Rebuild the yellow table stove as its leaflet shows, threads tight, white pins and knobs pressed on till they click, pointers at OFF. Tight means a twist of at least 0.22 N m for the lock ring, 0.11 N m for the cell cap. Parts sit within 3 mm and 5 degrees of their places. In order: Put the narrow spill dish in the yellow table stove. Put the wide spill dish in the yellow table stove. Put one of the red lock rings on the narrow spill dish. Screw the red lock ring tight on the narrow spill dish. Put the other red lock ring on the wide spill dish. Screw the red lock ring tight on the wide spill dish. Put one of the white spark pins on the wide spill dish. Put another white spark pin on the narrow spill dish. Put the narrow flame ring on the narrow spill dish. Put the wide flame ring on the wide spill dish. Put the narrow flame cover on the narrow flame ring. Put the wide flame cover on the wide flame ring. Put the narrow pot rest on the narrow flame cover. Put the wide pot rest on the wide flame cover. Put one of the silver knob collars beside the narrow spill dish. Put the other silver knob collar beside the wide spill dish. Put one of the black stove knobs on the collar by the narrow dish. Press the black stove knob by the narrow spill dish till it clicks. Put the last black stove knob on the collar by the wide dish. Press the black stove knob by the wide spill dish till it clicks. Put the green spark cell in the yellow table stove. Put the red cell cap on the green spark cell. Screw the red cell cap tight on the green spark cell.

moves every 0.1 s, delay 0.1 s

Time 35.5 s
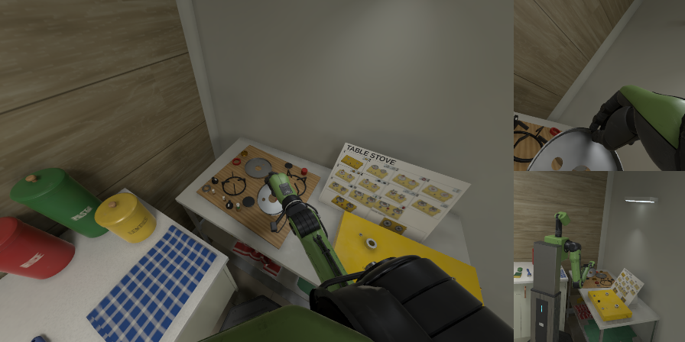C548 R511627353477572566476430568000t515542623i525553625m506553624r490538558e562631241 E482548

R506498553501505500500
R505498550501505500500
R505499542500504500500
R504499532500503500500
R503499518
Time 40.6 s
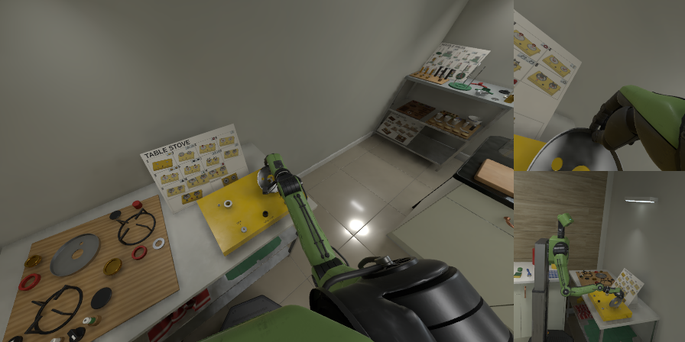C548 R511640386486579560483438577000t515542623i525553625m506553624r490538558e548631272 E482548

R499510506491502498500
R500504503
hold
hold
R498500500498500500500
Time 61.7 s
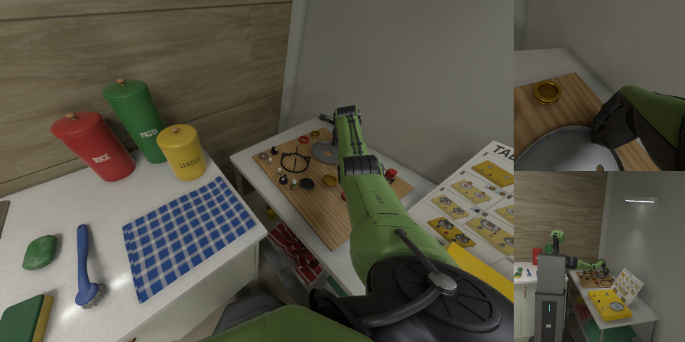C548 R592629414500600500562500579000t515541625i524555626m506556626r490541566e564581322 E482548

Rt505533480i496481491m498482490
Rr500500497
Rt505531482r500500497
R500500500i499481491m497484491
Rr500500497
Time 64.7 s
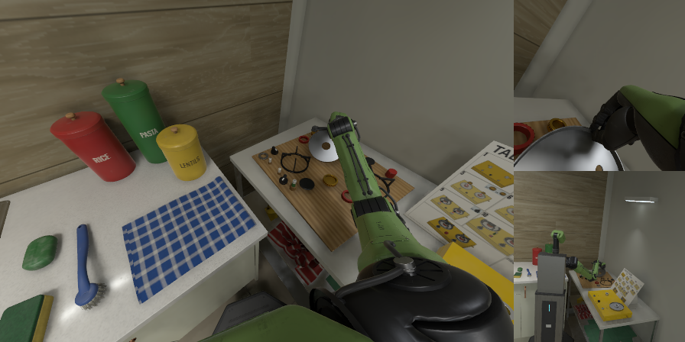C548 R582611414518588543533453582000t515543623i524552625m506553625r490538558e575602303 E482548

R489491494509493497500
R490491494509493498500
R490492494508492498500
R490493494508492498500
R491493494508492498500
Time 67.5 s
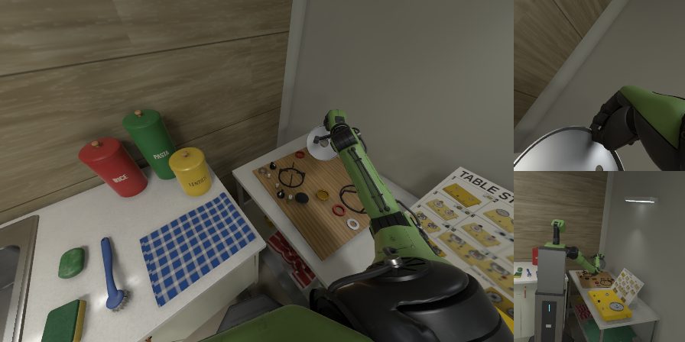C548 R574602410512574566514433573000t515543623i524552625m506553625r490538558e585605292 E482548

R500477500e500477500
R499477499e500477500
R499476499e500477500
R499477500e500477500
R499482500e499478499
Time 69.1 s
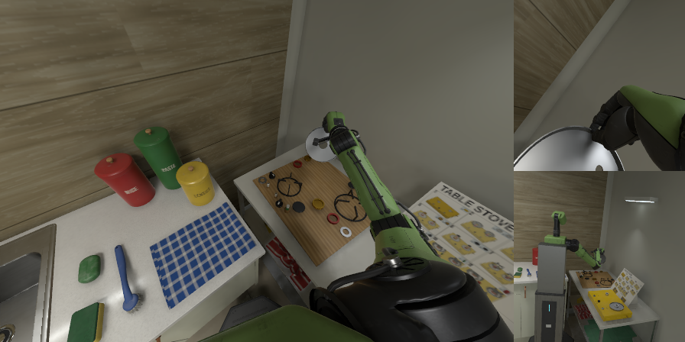C548 R572604408511574566512433573000t515543623i524552625m506553625r490538558e586605290 E482548

R473507478500492500500
R469509475501490500500
R465511471501489500500
R462512468501488500500
R459513466500488501500
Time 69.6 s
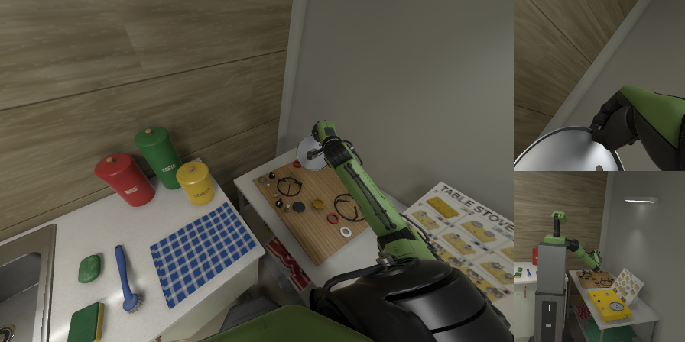C548 R558607398502573568501432573000t515543623i524552625m506553625r490538558e589608282 E482548

R459513465501488501500
R459512465501488500500
R460513465501489500500
R460513464501490501500
R460513464501491501500
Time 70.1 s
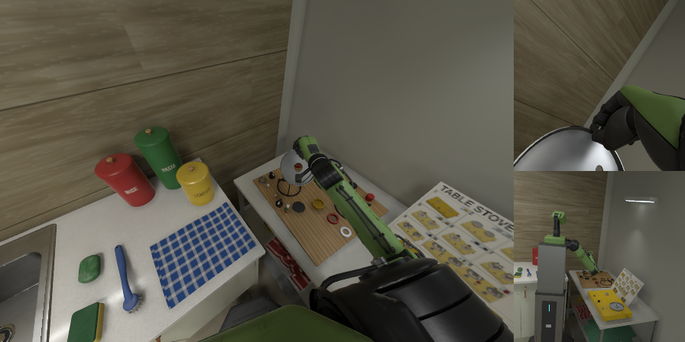C548 R537613381487572568487430570000t515543623i524552625m506553625r490538558e586615271 E482548

R460512464500493500500
R461512465500494500500
R462512466500495500500
R465512468
R471510473500498500500
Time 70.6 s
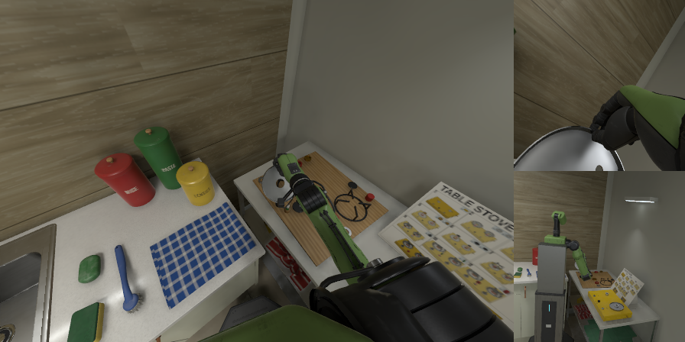C548 R516619364479571568479429567000t515543623i524552625m506553625r490538558e569628257 E482548

R478508479
R488504487
hold
R501501498
hold
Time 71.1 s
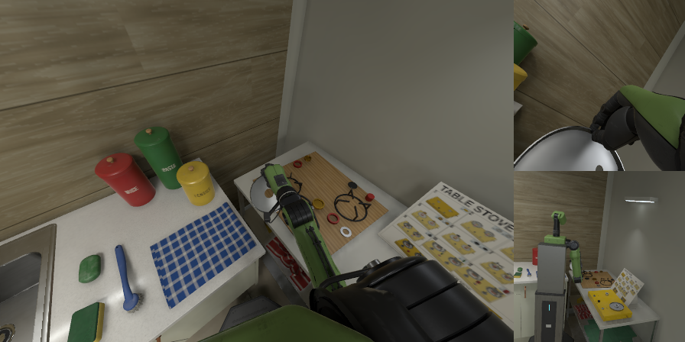C548 R506622355478571567477429567000t515543623i524552625m506553625r490538558e554633246 E482548

hold
hold
B500500499
B500500494
B500500485
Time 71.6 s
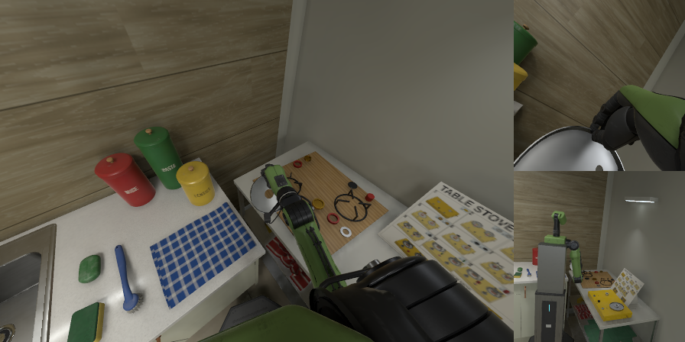C548 R507622355478571567477429567000t515543623i524552625m506553625r490538558e554633246 E482548

B500500475
R501499499 B500500467
B500500459
B500500451
B500500444
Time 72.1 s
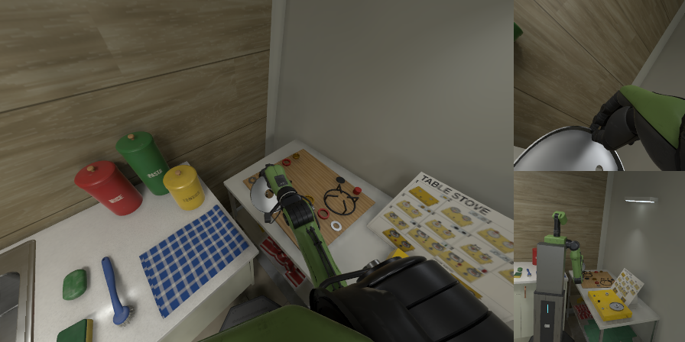C548 R507622355478571567477429567000t515543623i524552625m506553625r490538558e555633246 E482548

R501500499 B500500438
B500500432
B500500426
R500499500 B500500422
B500500419
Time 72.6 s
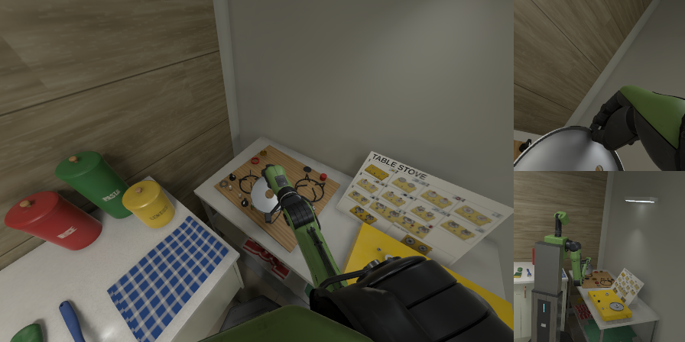C548 R507623355477571567477429567000t515543623i524552625m506553625r490538558e555633246 E482548

R500499500 B500500416
B500500413
B500500413
B500500413
B500500413
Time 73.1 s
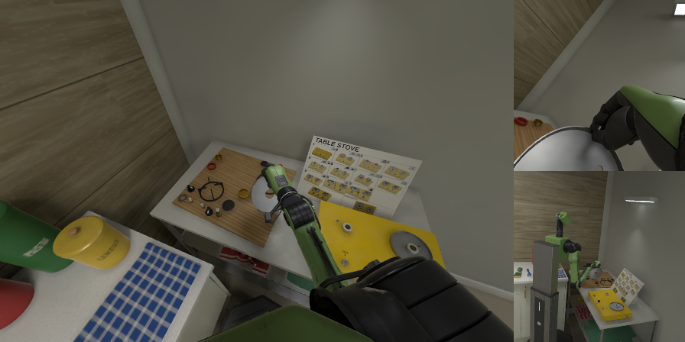C548 R507622355477571567477429567000t515543623i524552625m506553625r490538558e555633246 E482548

B500500415
B500500418
B500500421
B500500425
B500500430
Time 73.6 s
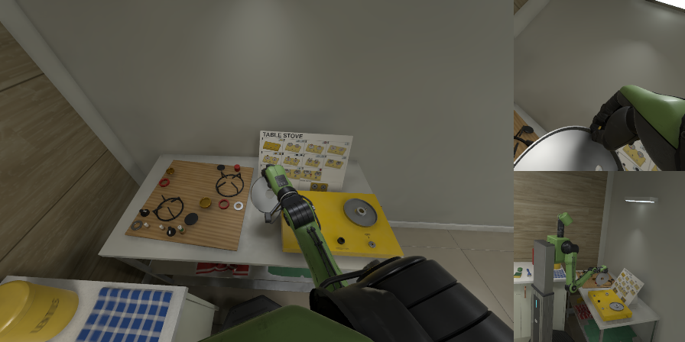C548 R507622355477571567477429567000t515543623i524552625m506553625r490538558e555633246 E482548

B500500436
B500500443
B500500450
B500500458
R499500500 B500500466
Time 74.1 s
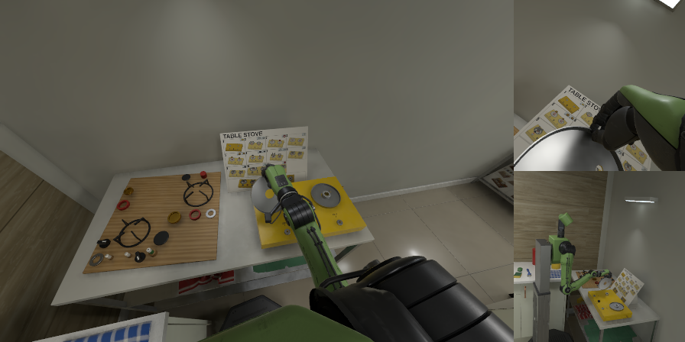C548 R507622355477571567477429567000t515543623i524552625m506553625r490538558e555633246 E482548

B500500474
B500500482
R498499500 B500500491
hold
hold
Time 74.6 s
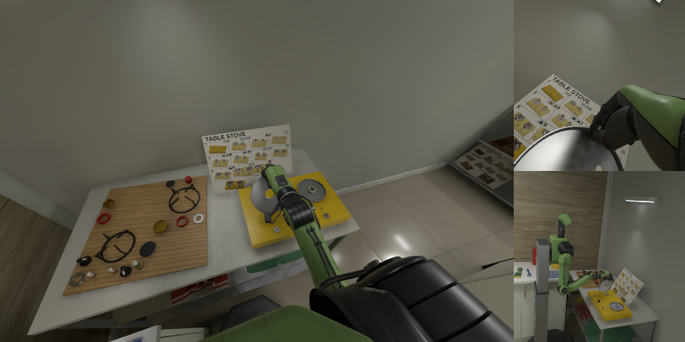C548 R507622355477571567477429567000t515543623i524552625m506553625r490538558e554633246 E482548

hold
hold
R500510504
R499520507
R498524508498501499500
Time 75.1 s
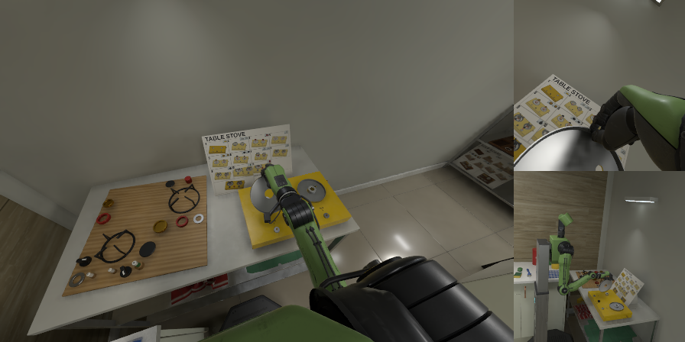C548 R506624356478571567477429567000t515543623i524552625m506553625r490538558e554633246 E482548

R498522507495501499500
R497520508492502498500
R497521510490502497500
R497519513488502496500
R497519514486503496500
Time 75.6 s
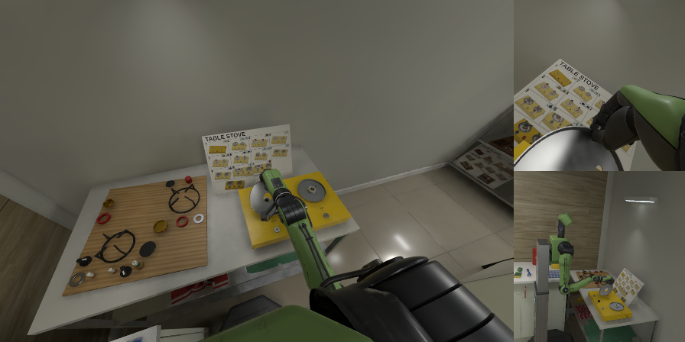C548 R506634359480576562477435573000t515543623i524552625m506553625r490538558e549634249 E482548

R497519515485503495500
R497519513485503496500
R498512508490502497500
hold
hold
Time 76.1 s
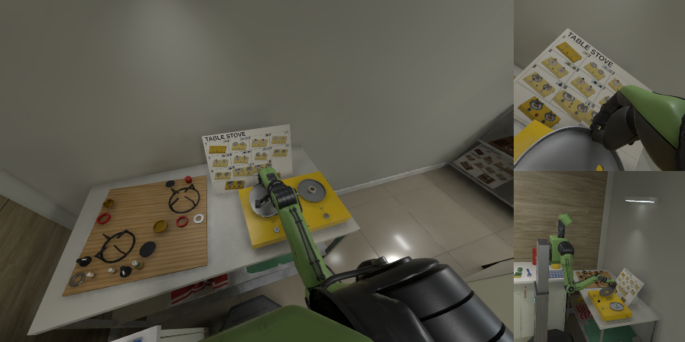C548 R504645366489590541477457587000t515543623i524552625m506553625r490538558e543634260 E482548

R501499499500500500500
R500499499
R500497498501500500500
R501496497
R501500499498501499500
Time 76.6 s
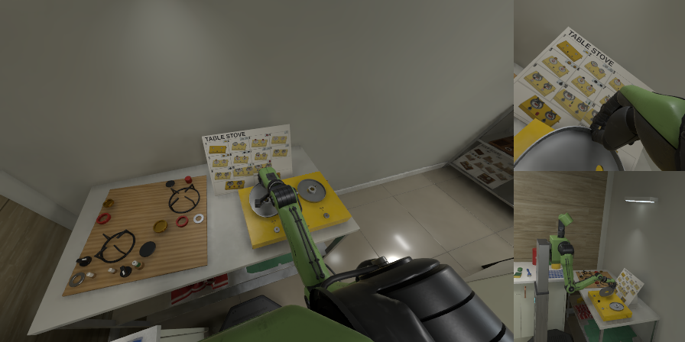C548 R504645365489590541477457587000t515543623i524552625m506553625r490538558e543634260 E482548

R500507504494501498500
R499510507492501498500
R498509506492501498500
R499505503495501499500
hold
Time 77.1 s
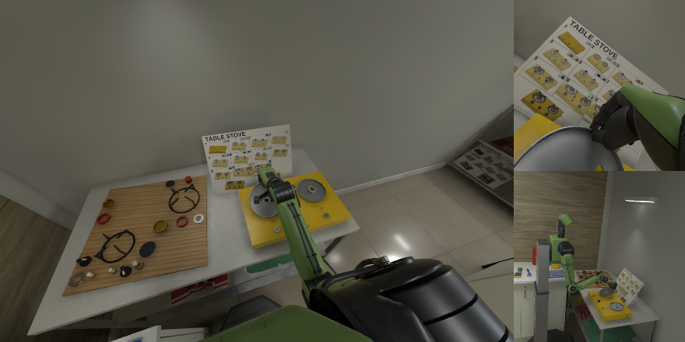C548 R505648367492594533477466591000t515543623i524552625m506553625r490538558e541633264 E482548

R501500499
hold
hold
hold
hold
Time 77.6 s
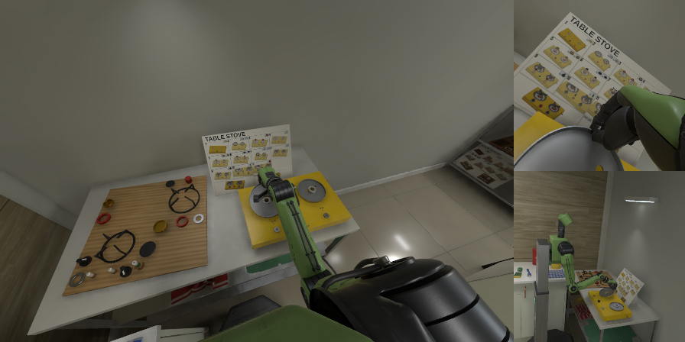C548 R505649367492595532478467592000t515543623i524552625m506553625r490538558e541633265 E482548

R501500501
hold
hold
hold
R499501501498500500500
R498504503496500499500
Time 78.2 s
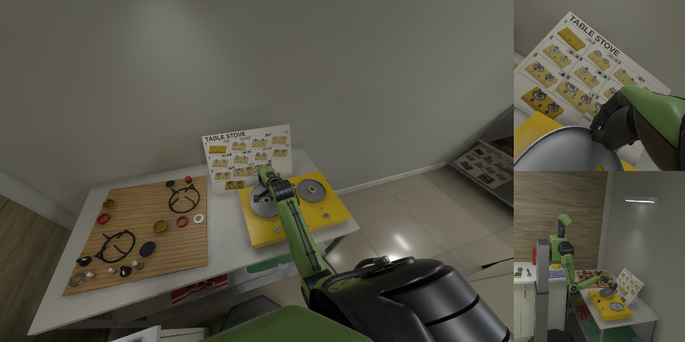C548 R505649367493595532478468592000t515543623i524552625m506553625r490538558e541633265 E482548

R498508505493501498500
R499510505492501498500
hold
hold
R500502501498501500500
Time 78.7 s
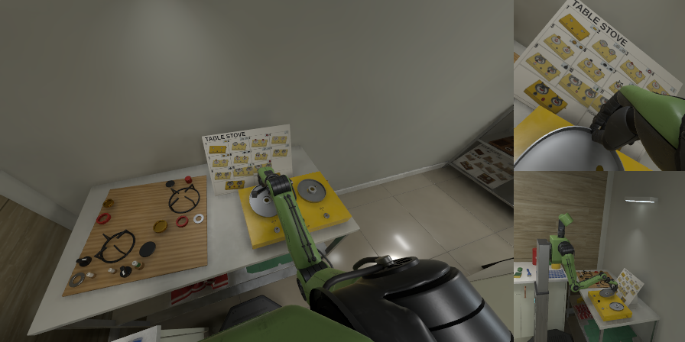C548 R505652369495597523478477595000t515543623i524552625m506553625r490538558e539632269 E482548

R500507503495501499500
R500510504492501498500
R500511504491502498500
R500511503491502499500
R500510502492502499500
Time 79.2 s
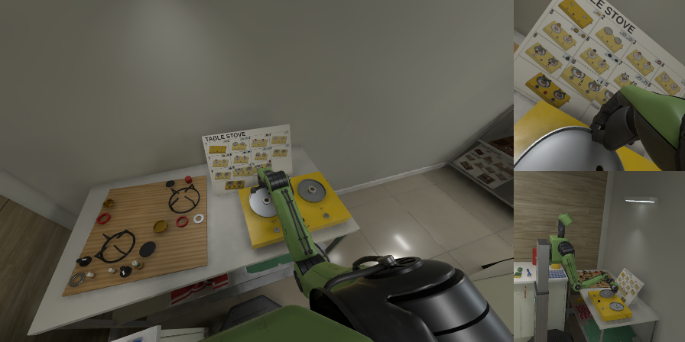C548 R505657370498599512480488597000t515543623i524552625m506553625r490538558e537631273 E482548

R500506501
hold
hold
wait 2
Rt503525488i496486494m500489494
R500501500t501509497i499495498m500496498
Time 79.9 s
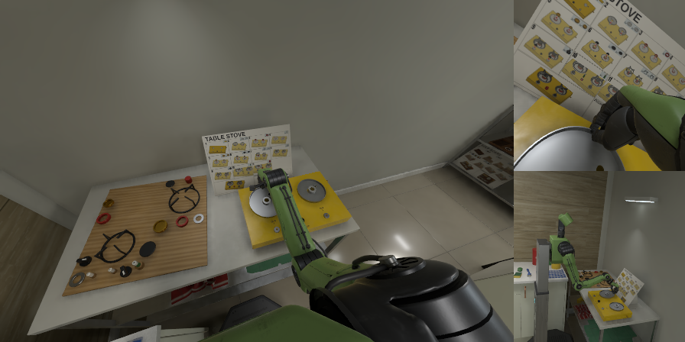C548 R505659370498600506481494598000t515543623i524552625m506553625r490538558e536630277 E482548

Rt500499500i500501500m499501500
R500499499t500498500i500502500m499502500
R501493499498500499500t500497500i500503500m499503500
R502488497497501499500t500497500i500504500m500504500
R505488491495502499500t500487500i500513500m500512500r500501504
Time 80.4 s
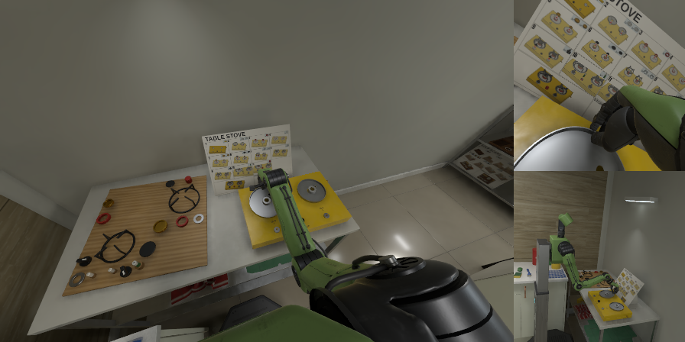C548 R505658370499600505481495598000t515540624i524555625m506555625r490538558e536630277 E482548

R510492483493504499500t500479500i500519500m500519500
R515495475492506499500t500480500i500519500m501518500r500501505
R518496470491508499500r500502504
R520497466489510499500
R520497464488512499500r500501502
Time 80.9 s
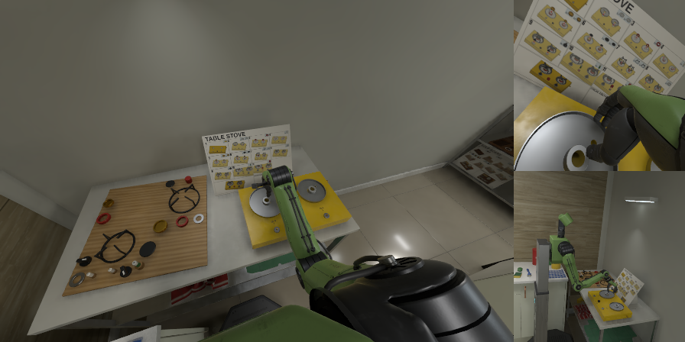C548 R511654360500600494490506599042t515518624i524576625m506576625r490539564e539630275 E482548

R519498466488514500500
R517498469489516500500
R515498473490517501500
R514498476492517501500
R513499477494517501500
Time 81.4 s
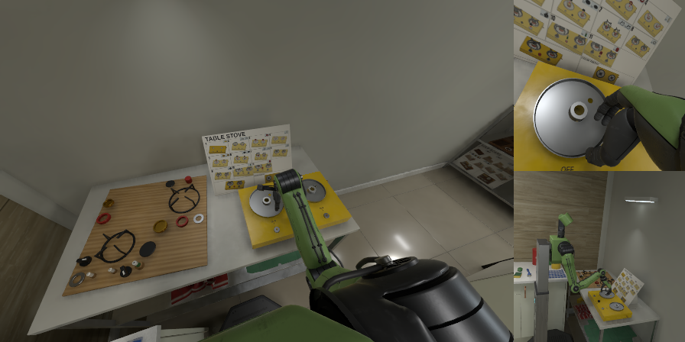C548 R520653342496597475515525596046t515516624i524577625m506577625r490540566e545632270 E482548

R514500475496516501500
R513506477498512500500
R511511481499507500500
R506515489
R502515497500499500500
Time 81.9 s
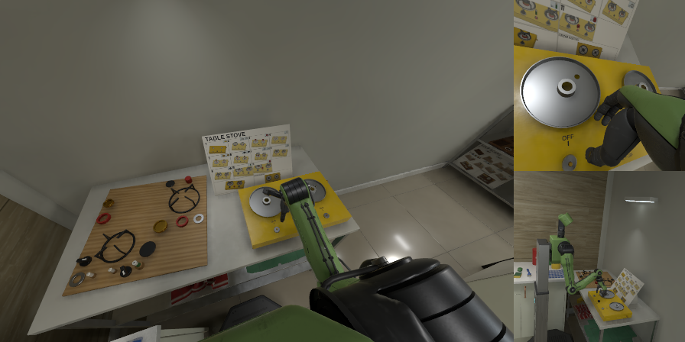C548 R526654332489595472536531588046t515516624i524577625m506577625r490540566e552632262 E482548

R496510504500495500500
R493504508500493500500
R498500515500501500500
R506499522500510500500
R508499528500513500500i500502500
